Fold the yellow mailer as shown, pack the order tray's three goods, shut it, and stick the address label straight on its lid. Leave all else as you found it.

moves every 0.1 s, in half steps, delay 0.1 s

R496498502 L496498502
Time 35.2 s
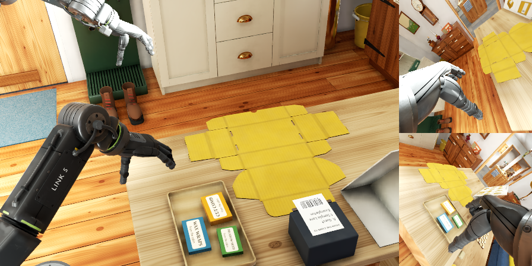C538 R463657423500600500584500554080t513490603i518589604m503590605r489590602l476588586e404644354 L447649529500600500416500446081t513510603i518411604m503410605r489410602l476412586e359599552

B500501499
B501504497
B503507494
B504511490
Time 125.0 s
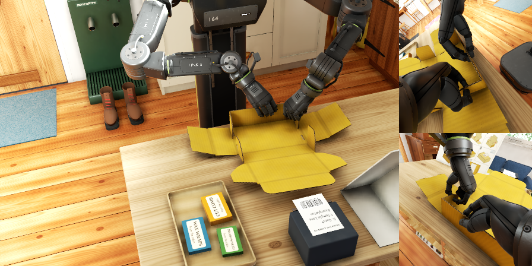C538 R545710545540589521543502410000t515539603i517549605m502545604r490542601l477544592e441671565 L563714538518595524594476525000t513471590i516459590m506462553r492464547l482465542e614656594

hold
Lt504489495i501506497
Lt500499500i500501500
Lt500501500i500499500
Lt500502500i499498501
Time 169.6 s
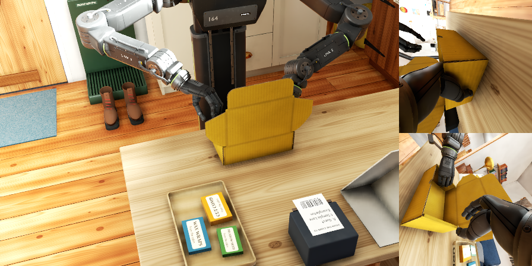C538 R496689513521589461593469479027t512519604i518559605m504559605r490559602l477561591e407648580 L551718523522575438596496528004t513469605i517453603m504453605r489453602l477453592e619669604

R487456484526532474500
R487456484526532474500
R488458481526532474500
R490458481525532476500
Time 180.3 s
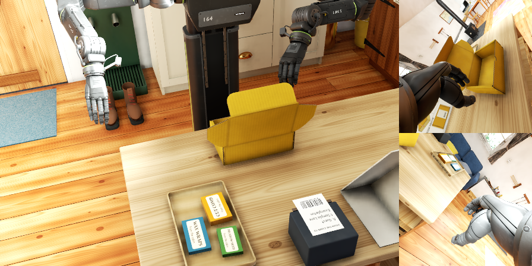C538 R416693524490599486531490405061t513502605i518576605m504576605r489577602l477578591e380638618 L555685544502596473558521579031t512483604i518440605m503439605r489439602l477438592e624658623

B488467536
B487462541
B486458545
B484454549
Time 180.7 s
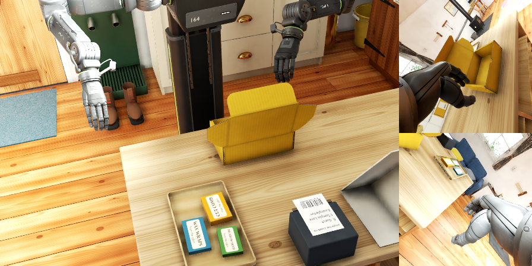C538 R416693515492599485542490410061t513502605i518576605m504576605r489577602l477578591e369638604 L552685553505596474548521586031t512483604i518440605m503439605r489439602l477438592e610658639

B483451553
B483447557
B482443560
B481441563
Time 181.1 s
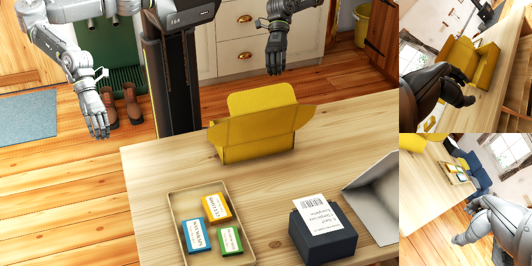C538 R418693503495599484557490419061t513502605i518576605m504576605r489577602l477578591e356638582 L546685564510596475532521592031t512483604i518440605m503439605r489439602l477438592e588658659

R498500501 B480439566
B479436568
B479434570
B479433571
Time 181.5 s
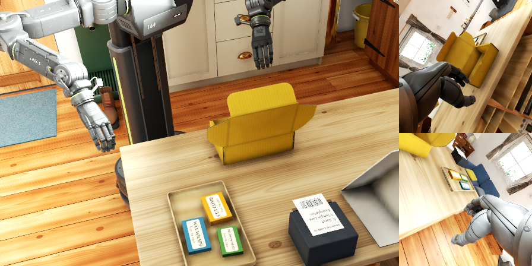C538 R423693489498599483573490432061t513502605i518576605m504576605r489577602l477578591e346638554 L535685575515596478512521597031t512483604i518440605m503439605r489439602l477438592e557658677

B478431573
B478430574
B478430574
B478431574
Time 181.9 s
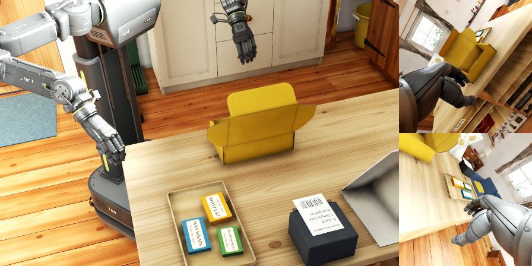C538 R432693475502599483586490451061t513502605i518576605m504576605r489577602l477578591e342638521 L521685584520596482490521597031t512483604i518440605m503439605r489439602l477438592e520658689

B479431574
L501500502 B479431573
B479433571
B479434570
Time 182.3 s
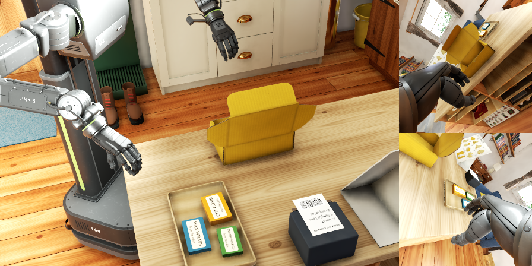C538 R443693464506599484595490471061t513502605i518576605m504576605r489577602l477578591e346638489 L506685590523596487468520593031t512483604i518440605m503439605r489439602l477438592e481658692

B479436568
B480438566
B481441563
B482444561
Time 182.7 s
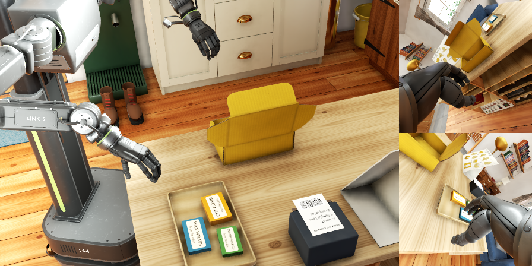C538 R456693456509599486599490491061t513502605i518576605m504576605r489577602l477578591e355638460 L492685593525596492450521584031t512483604i518440605m503439605r489439602l477438592e446658687

B483447557
B483450553
B484453549
B486457546
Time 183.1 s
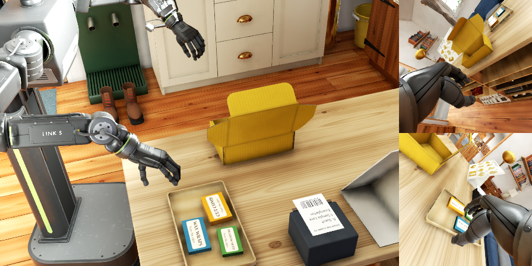C538 R466693452511599487599490506061t513502605i518576605m504576605r489577602l477578591e364638444 L481685593526596495438520576031t512483604i518440605m503439605r489439602l477438592e425658681

B487462541
B488467536
B489471531
B491475527
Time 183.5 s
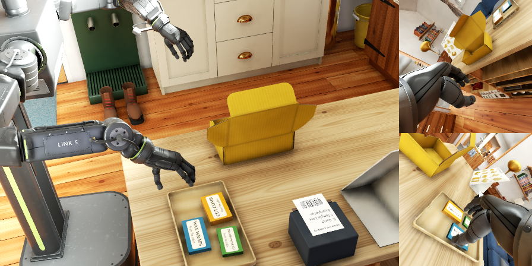C538 R474693450512599489598490518061t513502605i518576605m504576605r489577602l477578591e375638429 L472685591527596499429520568031t512483604i518440605m503439605r489439602l477438592e405658671

B493480522
B495486516
B496491510
B498495505
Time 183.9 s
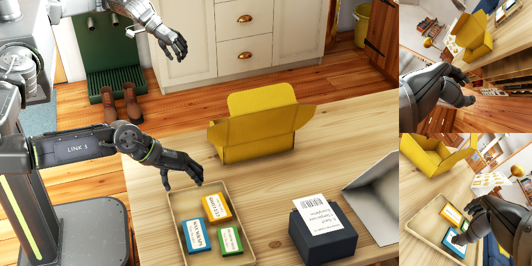C538 R479694450513599489596490524061t513502605i518576605m504576605r489577602l477578591e382638421 L468685590527596500425520563031t512483604i518440605m503439605r489439602l477438592e394658665

hold
hold
R500504496i500499500m500499500r500499500
R508528468495502504500t500502500i500498500l500499500
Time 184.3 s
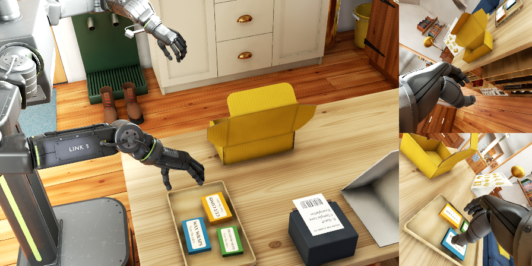C538 R479694450513599489596490524061t513502605i518576605m504576605r489577602l477578591e382638420 L468685591527596500425520563031t512483604i518440605m503439605r489439602l477438592e394658664

R519554438491504510500t500509500i500495500m500497500
R529576416488506514500t500501500i500500501m500499500
R531580410487506514500i500502500
R522556434i500502500m500501500
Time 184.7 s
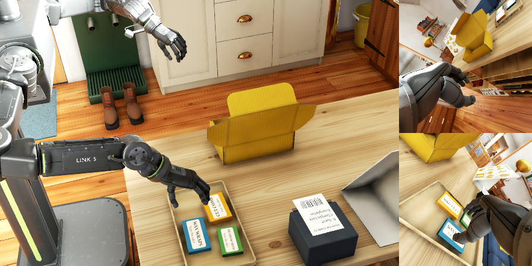C538 R483704437506599484597498522057t513505605i518575606m504574605r490576602l477577591e388640421 L468685590527596500425520563031t512483604i518440605m503439605r489439602l477438592e394658664

R509528466
R500508489
hold
hold
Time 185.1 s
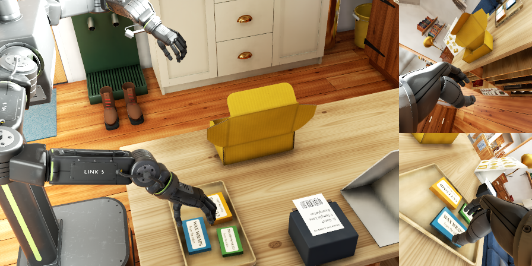C538 R484708433504598482598500522059t512504605i518575605m504575605r490576602l477577591e390641422 L468685591527596500425521563031t512483604i518440605m503439605r489439602l477438592e394658664

hold
R501520502
R499538503
R499542503
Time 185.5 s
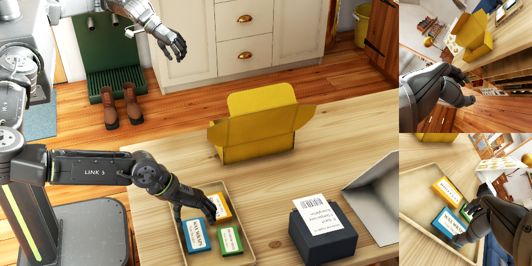C538 R484711433504598482598500522059t512504605i518575605m504575605r490576602l477577591e392641422 L468685591527596500425520563031t512483604i518440605m503439605r489439602l477438592e394658664

R499536503
R499528503
R499522503
R498518501
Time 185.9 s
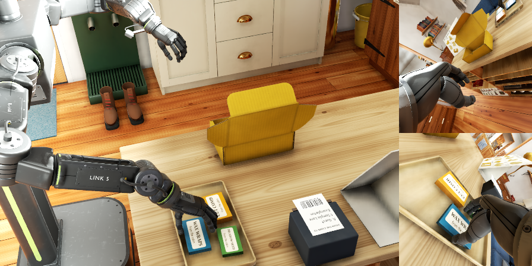C538 R485717433504598482598500522059t512504605i518575605m504575605r490576602l477577591e394643422 L468685590527596500425520563031t512483604i518440605m503439605r489439602l477438592e394658664

R498516501
R498512501
hold
hold
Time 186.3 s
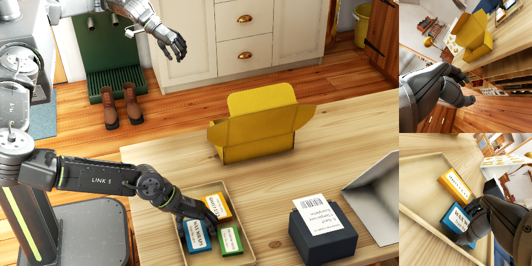C538 R485719433504598481598500521058t512504605i518575605m504575605r490576602l477577591e395643423 L468685591527596500425520563031t512483604i518440605m503439605r489439602l477438592e394658664

Rt500499500
Rt500498500
hold
Rt500504500i500495500m500494500r500494500l500492501
Rt500510500i500489500m500489500r500489500
R496500502t500503500i500497500m500499500r500495500l500496501
Rt501510499i500496500m500499499r500498500l500499500
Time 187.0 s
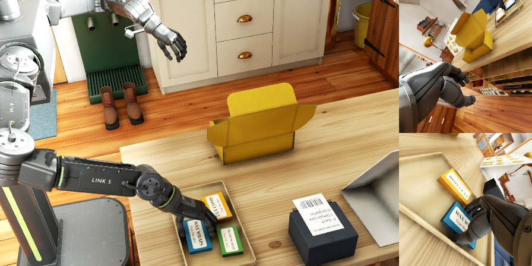C538 R485719433505598482598500521052t512506605i517572605m504571605r490570602l477570592e395643423 L468685591527596500425520563031t512483604i518440605m503439605r489439602l477438592e394658664

Rt501518498i500494500m500498499r500498500
Ri500492500m500496499r500498500
Rt500518498i500488499m500492499r500497500l500498500
Rl500497500
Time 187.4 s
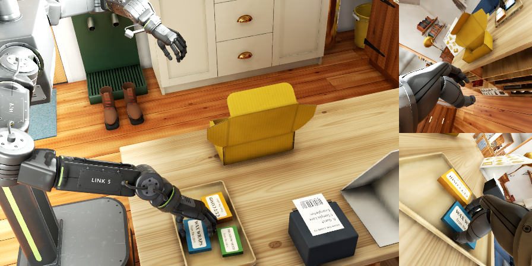C538 R485719433505598482598499521049t513509605i517571605m503571605r489569602l477567592e394643423 L468685591527596500425520563031t512483604i518440605m503439605r489439602l477438592e394658664

hold
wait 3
R496456506
R496418517500500500500t499518497
R493404551501500493500
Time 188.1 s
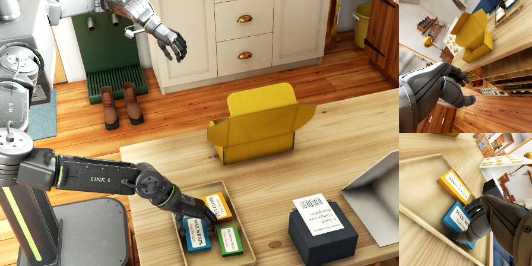C538 R485714434505598482598500521049t513509605i517571605m503571605r489569602l477566592e392642422 L468685590527596501425520563031t512483604i518440605m503439605r489439602l477438592e394658664

R486422584502498488500
R483448612503498486500
R481466628504498485500
R480476632504498485500
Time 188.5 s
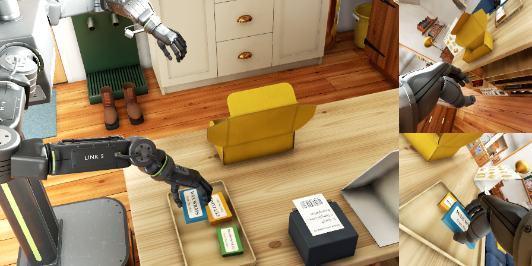C538 R483704450512598483597492522049t512509604i517571605m503571605r489569602l477566592e390640421 L468685591527596500425520563031t512483604i518440605m503439605r489439602l477438592e394658664

R479480635503498488500
R479482635502500490500
R478484636503500492500
R477486634
